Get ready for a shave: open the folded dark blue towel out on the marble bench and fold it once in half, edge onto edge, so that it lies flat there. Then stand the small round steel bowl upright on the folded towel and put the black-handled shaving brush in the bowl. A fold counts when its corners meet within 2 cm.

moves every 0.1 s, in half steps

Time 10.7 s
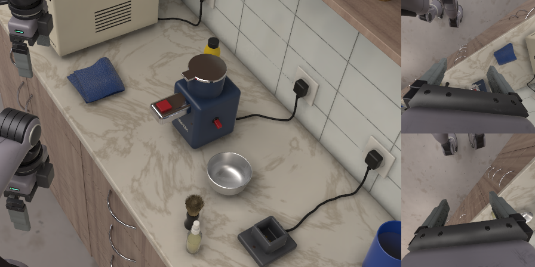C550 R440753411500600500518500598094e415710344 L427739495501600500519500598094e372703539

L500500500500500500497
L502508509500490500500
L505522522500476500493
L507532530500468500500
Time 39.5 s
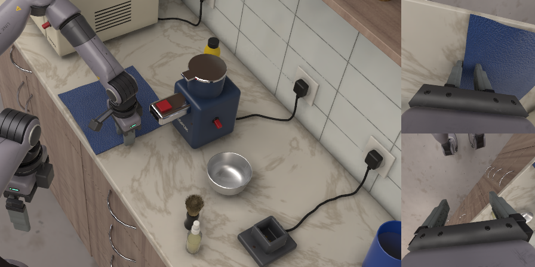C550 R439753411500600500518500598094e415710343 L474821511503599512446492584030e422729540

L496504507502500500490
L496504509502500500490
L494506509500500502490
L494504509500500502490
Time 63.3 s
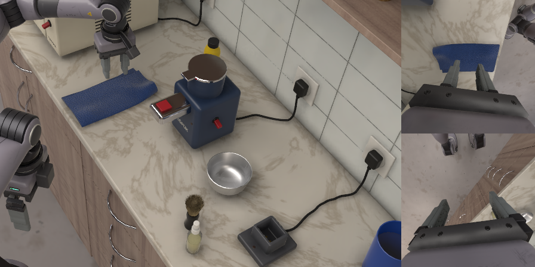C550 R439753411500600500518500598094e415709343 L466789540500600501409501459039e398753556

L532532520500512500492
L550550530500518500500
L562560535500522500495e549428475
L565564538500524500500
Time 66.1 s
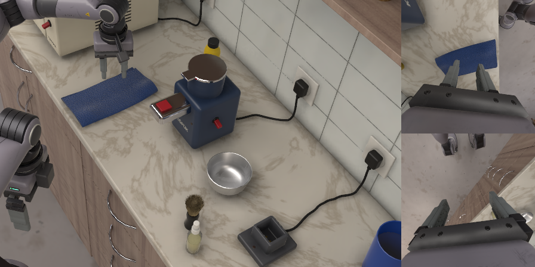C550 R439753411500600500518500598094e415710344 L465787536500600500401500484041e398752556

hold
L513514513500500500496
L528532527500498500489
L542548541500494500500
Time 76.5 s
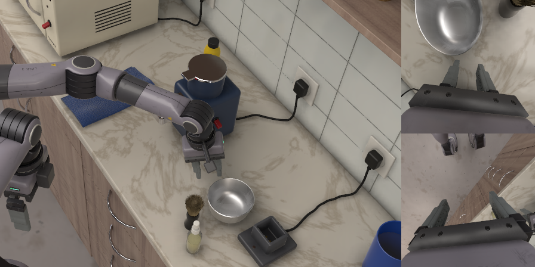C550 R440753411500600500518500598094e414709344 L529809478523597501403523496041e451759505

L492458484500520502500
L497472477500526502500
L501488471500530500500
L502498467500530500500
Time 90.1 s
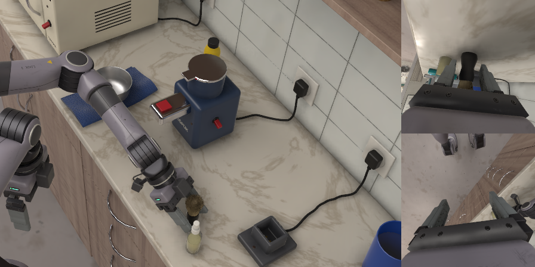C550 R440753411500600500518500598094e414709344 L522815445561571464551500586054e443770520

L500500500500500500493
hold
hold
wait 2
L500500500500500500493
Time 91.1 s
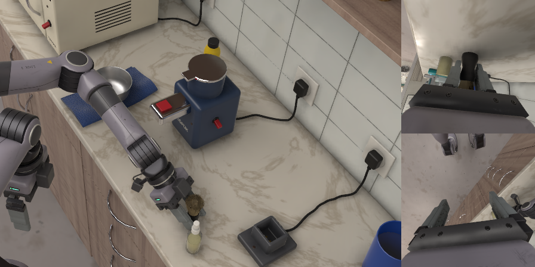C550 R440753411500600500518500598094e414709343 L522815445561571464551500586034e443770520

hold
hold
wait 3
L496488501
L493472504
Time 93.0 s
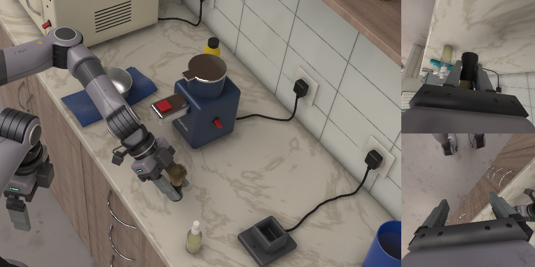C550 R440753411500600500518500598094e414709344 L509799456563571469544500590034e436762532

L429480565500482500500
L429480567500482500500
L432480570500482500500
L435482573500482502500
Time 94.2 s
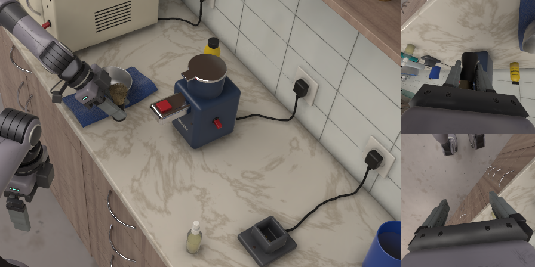C550 R440753411500600500518500598094e414709344 L473789509571571496505500600034e382749558

L468498591500484500500e411488495
L472500590500482500500e429486489
L477504589502482500500e437488489
L481504590502484500500e443490489
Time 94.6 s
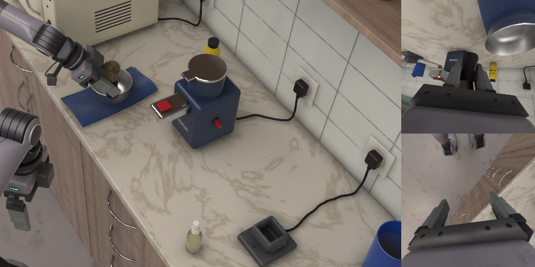C550 R440753411500600500518500598094e414709344 L468789526571571504494500600034e365747556

L481506590500484500500e452492486
L481504588500484500500e462492487
L484504574500486500500e469496491
L489504557500490500500
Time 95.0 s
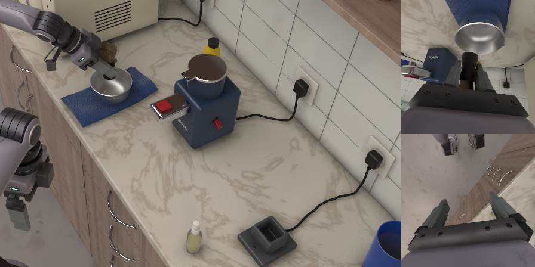C550 R439753411500600500518500598094e414709344 L464790546570570513482500598034e356745554

L495502532
hold
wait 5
L500500498
hold
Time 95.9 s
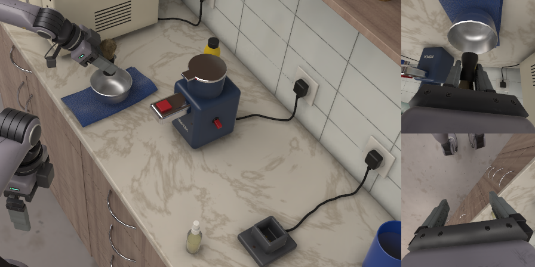C550 R440753411500600500518500598094e414709344 L463790549570571514481500598034e355745553

hold
hold
L500522500
L502546500
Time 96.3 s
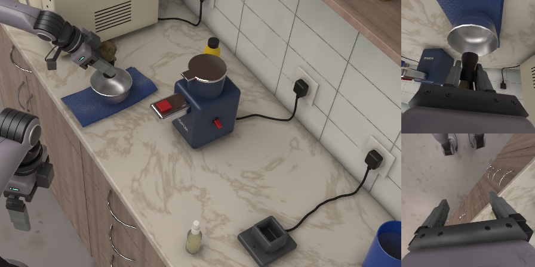C550 R439753411500600500518500598094e414709344 L464793548570571513481500598034e355745553

L502560500
L502562500
L500558500
L500550500e511518505
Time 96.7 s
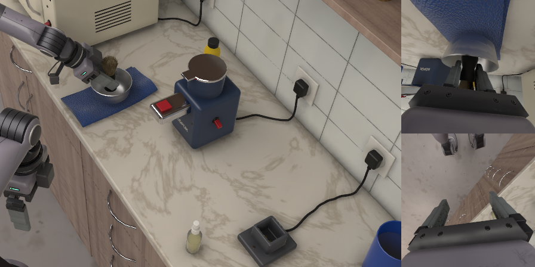C550 R440753411500600500518500598094e414709344 L464806548570571513481500598034e358746555

L500540500
L500528500
L500514500
hold
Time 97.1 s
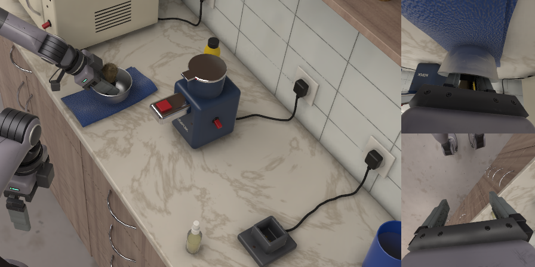C550 R440753411500600500518500598094e414709343 L464811548570571513481500598034e360749555

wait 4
L498500501
hold
hold
hold
L500502500
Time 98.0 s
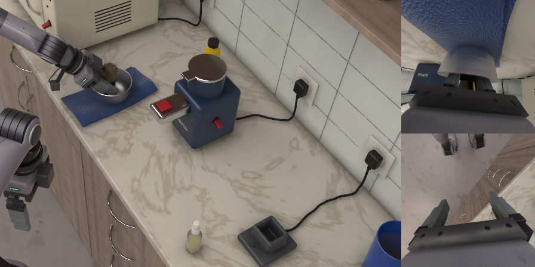C550 R440753411500600500518500598094e414709343 L464811549570571513481500598034e359749555

hold
L502502500
hold
L500500500
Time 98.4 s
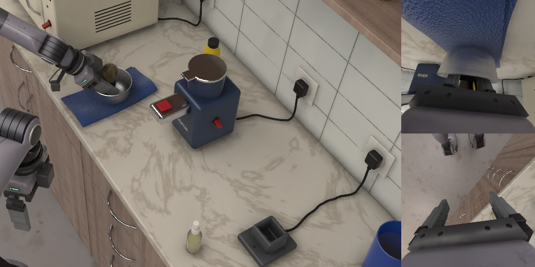C550 R440753411500600500518500598094e414709343 L464812549570571513481500598034e360749555

hold
hold
L500502500
hold
L500502500
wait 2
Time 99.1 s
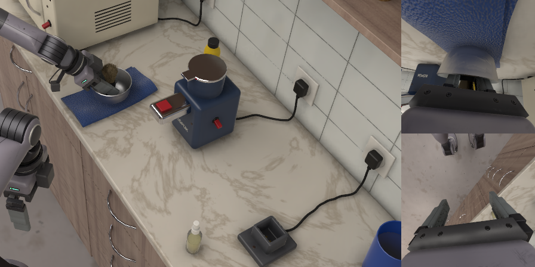C550 R439753411500600500518500598094e414709343 L464812549570571513481500598034e360749555

L500502500502500500515
hold
hold
hold
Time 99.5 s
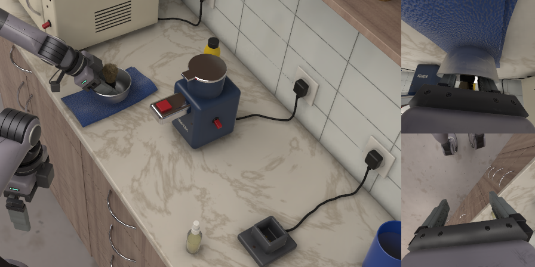C550 R440753411500600500518500598094e414709343 L464812549569571514481500598048e360749555

hold
hold
L498498500
L488486497
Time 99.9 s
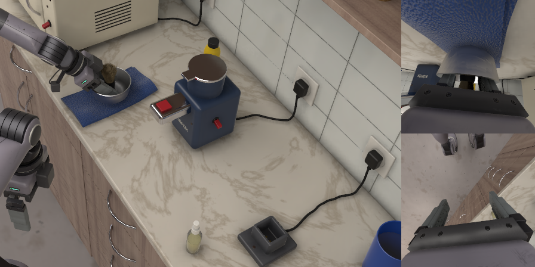C550 R440753411500600500518500598094e414709343 L464812549569571514481500598048e360749555

L477472494
L471464493
L468462495
L468462495
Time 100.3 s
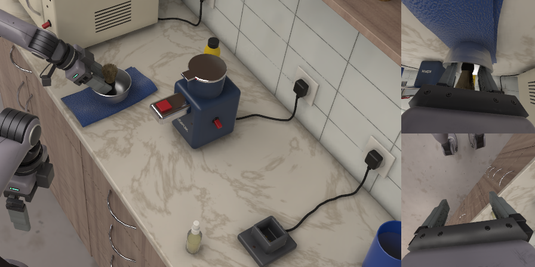C550 R440753411500600500518500598094e414709344 L458805547569571514481499598049e352745552

L470462495498500500500e460482480
L473458494e464482479
L477454494e472478479
L483444494e478476480
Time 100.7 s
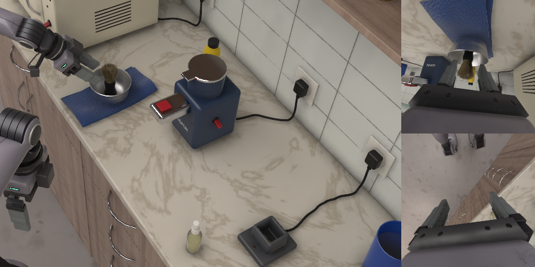C550 R440753411500600500518500598094e414709344 L452796546570571514481500598049e344740548

L489436495e479478483
L493442496e485482486
L497456497e490488491
L499476498
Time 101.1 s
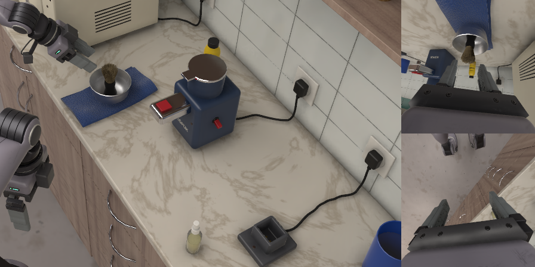C550 R439753411500600500518500598094e414709344 L450784545570571514481500598049e341736545

hold
hold
hold
hold
L500482498500500500506
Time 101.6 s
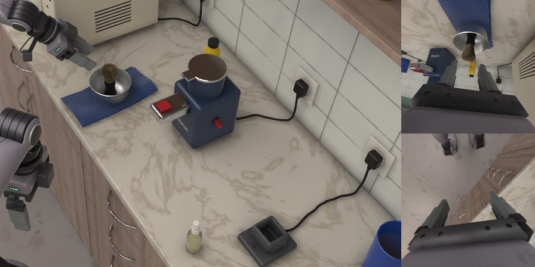C550 R440753411500600500518500598094e414709344 L450783545570571514481500598049e341736545

L499464494500500500516
L498450489
L499444487500500500522e502498499
L500450490e503512505
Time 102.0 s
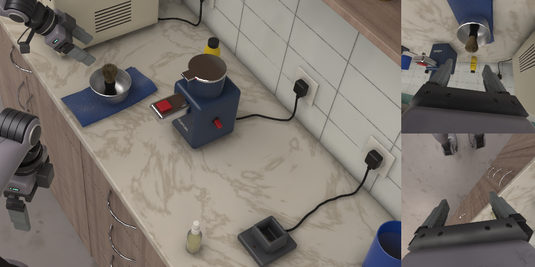C550 R440753411500600500518500598094e414709344 L450773543569571514481500598071e340735544

L502462492e505526512
L501480496
hold
L500500500
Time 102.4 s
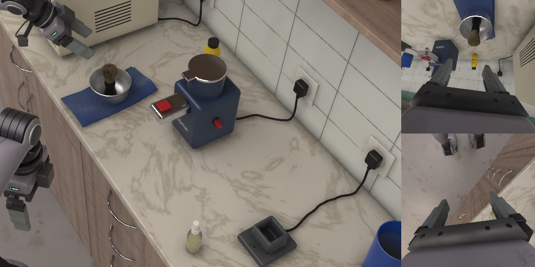C550 R440753411500600500518500598094e414709344 L450768542569571514481500598071e341738545

hold
hold
hold
hold
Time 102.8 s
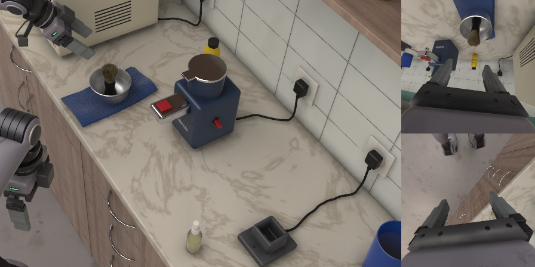C550 R440753411500600500518500598094e414709344 L450768542569571514481500598071e341738545

hold
hold
hold
hold
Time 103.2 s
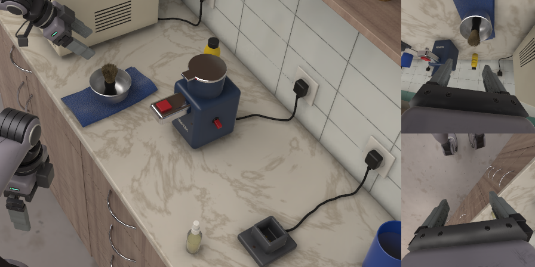C550 R440753411500600500518500598094e414709344 L450768542569571514481500598071e341738545

done
